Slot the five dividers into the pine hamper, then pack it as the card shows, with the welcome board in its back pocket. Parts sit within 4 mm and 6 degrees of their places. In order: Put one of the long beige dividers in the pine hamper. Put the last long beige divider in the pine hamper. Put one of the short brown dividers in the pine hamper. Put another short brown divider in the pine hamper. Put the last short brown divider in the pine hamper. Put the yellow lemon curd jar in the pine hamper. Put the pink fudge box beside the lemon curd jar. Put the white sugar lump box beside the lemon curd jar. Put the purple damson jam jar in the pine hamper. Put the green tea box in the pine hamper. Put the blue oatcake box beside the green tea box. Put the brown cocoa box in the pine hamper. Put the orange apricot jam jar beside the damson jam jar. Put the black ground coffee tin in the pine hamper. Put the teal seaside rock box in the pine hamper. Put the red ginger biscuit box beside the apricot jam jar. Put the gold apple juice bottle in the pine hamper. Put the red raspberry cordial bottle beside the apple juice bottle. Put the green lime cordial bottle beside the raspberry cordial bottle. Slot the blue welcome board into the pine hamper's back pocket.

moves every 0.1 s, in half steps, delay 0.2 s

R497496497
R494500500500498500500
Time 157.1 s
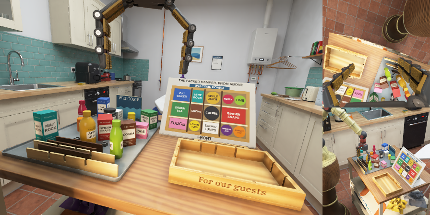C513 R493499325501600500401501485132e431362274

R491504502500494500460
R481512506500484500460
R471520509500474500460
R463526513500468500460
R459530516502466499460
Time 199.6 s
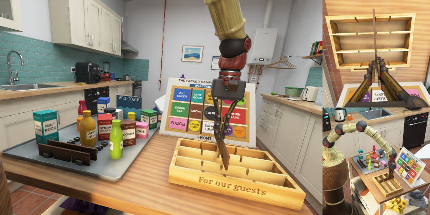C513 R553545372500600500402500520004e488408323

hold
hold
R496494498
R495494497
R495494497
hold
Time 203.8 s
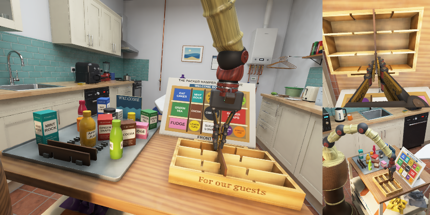C513 R553554371501600500402501521004e491413325

R497508497
R497508500
R497508500
R497508500500500500514
hold
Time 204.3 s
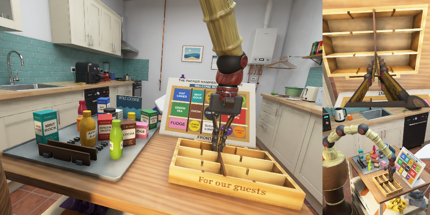C513 R553557371501600500402501521004e491415325

hold
hold
hold
hold
R497496497
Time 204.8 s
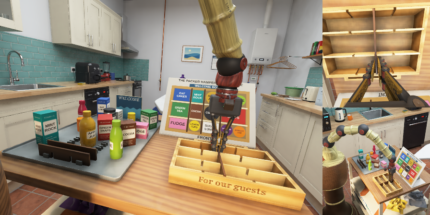C513 R553558372500600500402500521016e492416326

hold
hold
hold
R497488500
R496476498
R490456498500502500500
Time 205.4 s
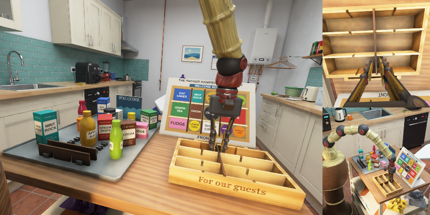C513 R553557371500600500402500521020e491416325

R478440495500506500500
R452438493500516500500
R426446489500526500494
R406456488500534500500
R396462486498536501500
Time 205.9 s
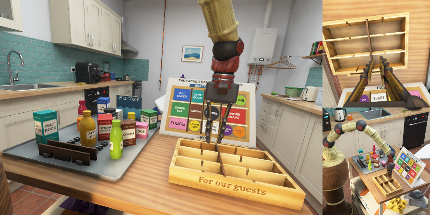C513 R543545370501600500405501532020e483403323

R393468485500538503500
R393468485500538503500
R392468487500538503500
R392468487500538503500
R392468487500538503500
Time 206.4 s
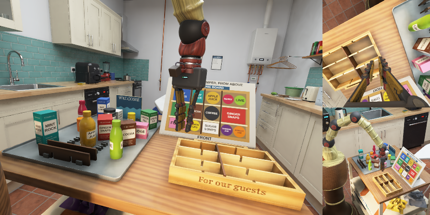C513 R516536367501600501422500562014e467387319

R392468487498538501500
R392468487498538501500
R393470485500538503500
R393476485500538503500
R392482487500538503500
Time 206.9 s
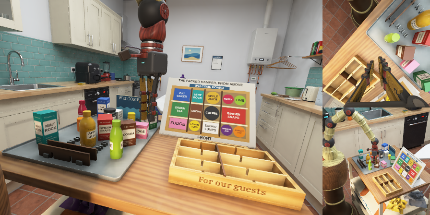C513 R487529363501600500448500585014e449376313

R392490487500538503500
R395498487501538502500
R397512487501538502500
R400524487500536503500
R405542486500534503500
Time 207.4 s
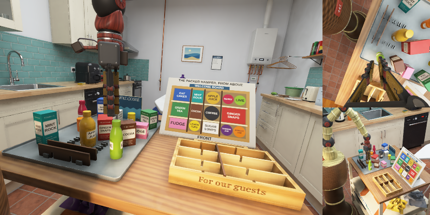C513 R459528360502600501481499598014e434370310

R410554490500532503500
R413564487500532503500
R417564489501530502500
R427560488501526502500
R445550491501520502500
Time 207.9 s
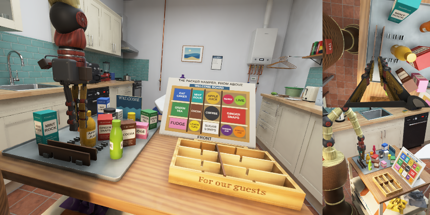C513 R435543357501600500511500599014e426377320

R469534495503512503500
R487518498
R499506498501502502500
hold
hold
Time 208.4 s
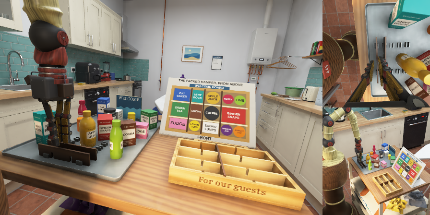C513 R427551356501600501521499598014e423382326

hold
hold
hold
R503498497
R504498499
R503498497
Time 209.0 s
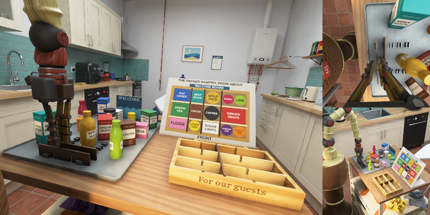C513 R427551356500600501521499598014e423382326

hold
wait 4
R502500499
R501504502
R501514502
R501522502
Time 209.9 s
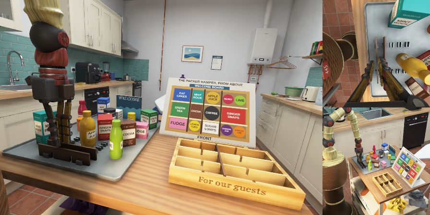C513 R428552356500600501521499598014e423383327

R502526499
R502524499501500502486
R500516497
R500508497
hold
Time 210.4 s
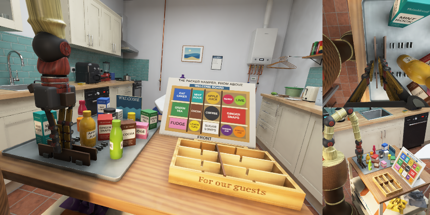C513 R428558357500600501521499598014e424388332

hold
hold
hold
hold
R503488497
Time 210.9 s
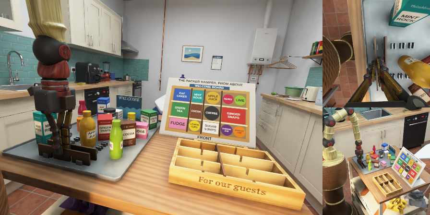C513 R427559357500600501521499598004e424389333

R503476497500498500500
R507454496
R516434497500494500500
R534418497500488500500
R551414496499484498500
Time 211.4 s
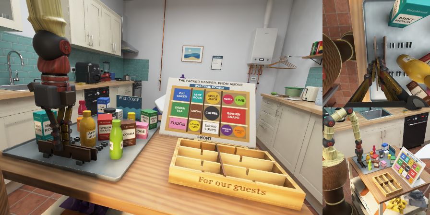C513 R428553356500600501520499598004e424382326

R568416497499480498500
R580424495497474500500
R591438496497470500500
R598456495499468498500
R607474496499466498500
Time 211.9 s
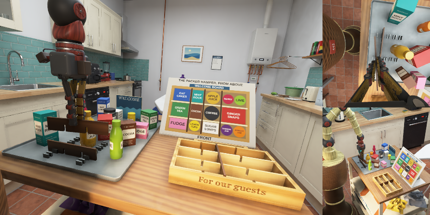C513 R444532356499600501501499600004e430370309

R610490494499464498500
R613500494499464498500
R613508494500464497500
R613510494500464497500
R610510494499464496500
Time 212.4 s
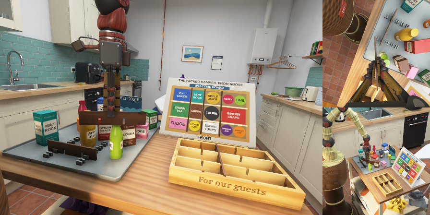C513 R473528355499600501470499595004e443372308

R610510494499464496500
R610510494500464497500
R610510494500464497500
R610510494500464497500
R611510495500462497500
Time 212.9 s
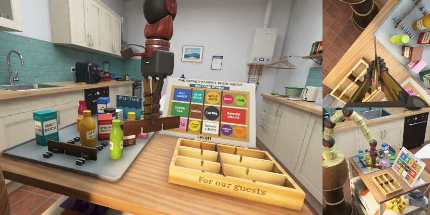C513 R502531355499600501440499580004e460379310

R610510494500462497500
R608510495500464497500
R608510495500464497500
R608510495500464497500
R608512495500464497500
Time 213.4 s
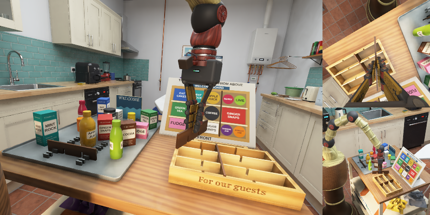C513 R532534354499600500417499556004e476389312

R605518495500464497500
R597524494500466497500
R577530495500474497500
R557530496500482497500
R529524497500488497500
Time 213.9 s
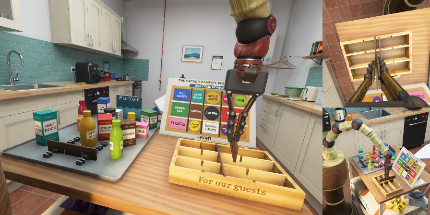C513 R560539353499600500404499527004e492404312

R509512498
R499502498
hold
hold
hold
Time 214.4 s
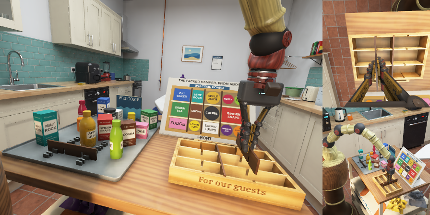C513 R566544353501600500402501520004e495408313

hold
hold
R495494497
R493494498
hold
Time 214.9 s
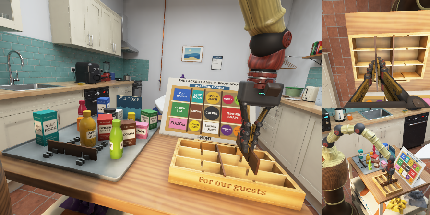C513 R566544353501600500402501520004e495408313

hold
hold
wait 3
R497496497
R499500496
R500504494
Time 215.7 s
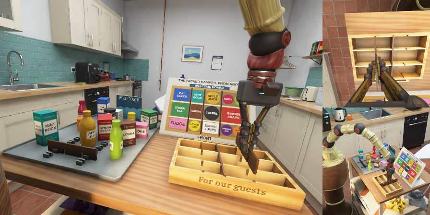C513 R566544353501600500402501520004e495408313

R500506494
R499504496499502498500
R499502496
R497502497
R497506497
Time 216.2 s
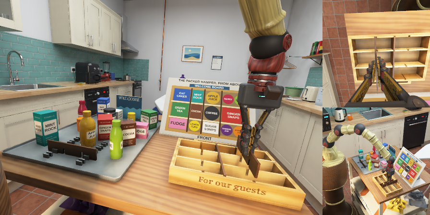C513 R566546352501600499402501521004e495410313

R499506498
R499504498
R496500498
R493500498
R490500501
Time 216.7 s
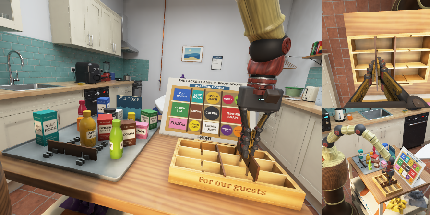C513 R566548352501600499402501521004e496411313

R490500501
R492500499
R493502498
R496500498
R499502498
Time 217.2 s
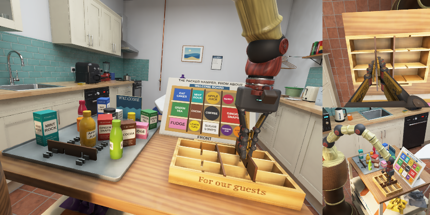C513 R565549352501600500402501521004e495410313

R500506497
R502510499
R500510500
R500502500
hold
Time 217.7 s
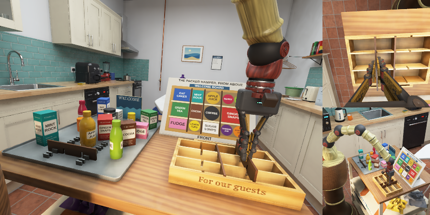C513 R566551352500600499402501521004e497413314

hold
R499496498
R499502498
R499506498
R499508498
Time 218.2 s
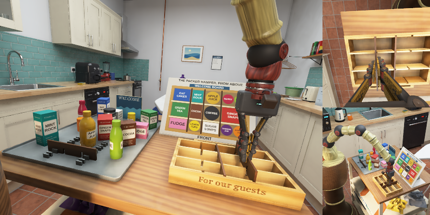C513 R566552352501600499402501521004e497413314

R499508498
R499508498
R499508498
R499508498
R499508498
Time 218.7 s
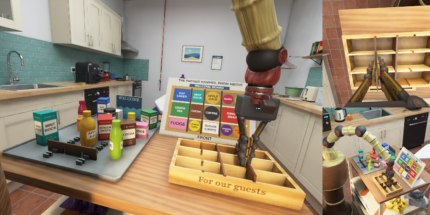C513 R566555352501600499402501521004e498415314

R497508500
R497508500502500499514
Re512508508
R499498498
hold
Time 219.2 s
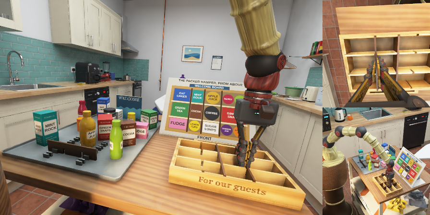C513 R566557352501600500402501521004e498416315

hold
hold
R496496498
hold
hold
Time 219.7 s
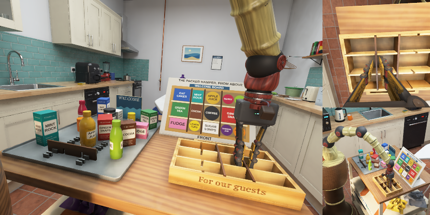C513 R566557352501600500402501521020e499416315

hold
R499488498
R496476498
R489456499500502500500
R474442501500508500500
R447442503500516500500
R420450505500526500500
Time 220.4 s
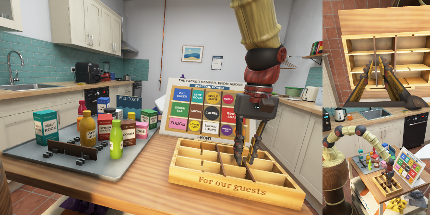C513 R564550352501600500403501524020e495410314

R399462507498532501500
R391468508498536501500
R389472508500536503500
R389472508501536502500
R389472508500538503500
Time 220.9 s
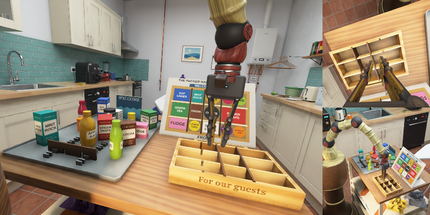C513 R538540354502600500414501550020e480394314

R389472508500538503500
R389472508500536503500
R389474508500536503500
R389472508501538502500
R389472508501538502500
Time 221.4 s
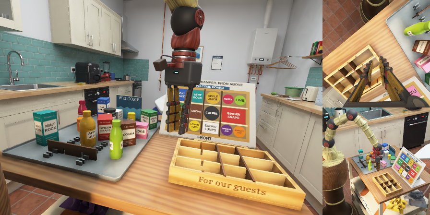C513 R509534356501600500435501576020e462382313

R389472508500536503500
R389474508500536503500
R389480508500538503500
R387484509500538503500
R387492509500538503500
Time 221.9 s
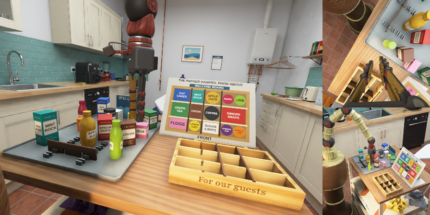C513 R480528358501600500465500594020e444373310

R389502508501536502500
R391518508501536502500
R397532508501534502500
R401546507500534503500
R409552507501532504500
